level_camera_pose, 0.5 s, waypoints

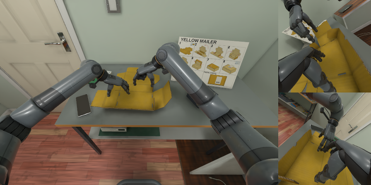R 25 419 460, -1 100 0, -97 -1 23, 54, tips 17 -2 124, 28 94 125, 6 44 75, -13 40 67. L -123 494 455, 3 100 0, -97 3 -24, 96, tips 17 13 122, 29 -106 123, 6 -99 127, -18 -107 121. Base. Head 0 47. Camera 555, 0 73 68, 100 0 0
R506605365499600500403499523054t500500500i500500500m500500500r500500500 L469623364503600500403503476096t500500500i500500500m500500500r500500500 B500500500 E500500

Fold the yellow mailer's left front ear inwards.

R501630365499600500403499523054 L461615349505600502417505444096m500492498 B500500499
